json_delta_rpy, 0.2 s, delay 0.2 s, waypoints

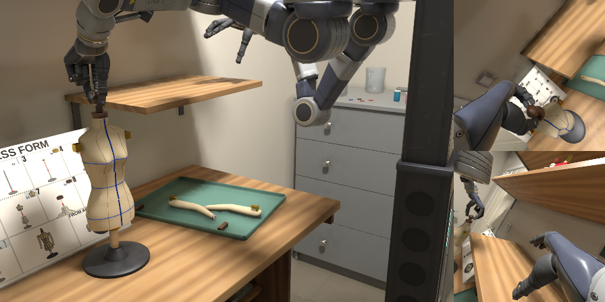R 484 -97 465, 38 55 -74, 57 49 66, 96, tips 15 -12 123, 21 106 124, 4 106 125, -13 107 122, -28 104 102. L 499 394 396, 0 0 -100, -92 40 0, 27, tips 14 -24 125, 24 -66 126, 6 -67 126, -10 -43 56, -22 -42 51. Base. Camera -227 1043 560, 51 -81 -30, -85 -52 -3

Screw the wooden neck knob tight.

{"right": {"position": {"x": -0.1, "y": -0.1, "z": -0.2}, "rotation": {"roll": -0.1, "pitch": 0.1, "yaw": -0.2}}, "left": {"position": {"x": -0.2, "y": -0.4, "z": 0.0}, "rotation": {"roll": 0.0, "pitch": 0.1, "yaw": 0.0}, "grip": 0.39, "thumb": {"thumb_x": 1.0, "thumb_y": 4.0, "thumb_z": -0.6}, "index": {"index_x": -1.0, "index_y": -6.9, "index_z": -0.8}, "middle": {"middle_x": 0.0, "middle_y": -6.0, "middle_z": -0.2}, "ring": {"ring_x": 0.1, "ring_y": 2.1, "ring_z": 7.7}, "little": {"little_x": 0.5, "little_y": 2.1, "little_z": 4.6}}, "base": {"forward": 0.0, "left": 0.1, "turn_left": 0.0}}
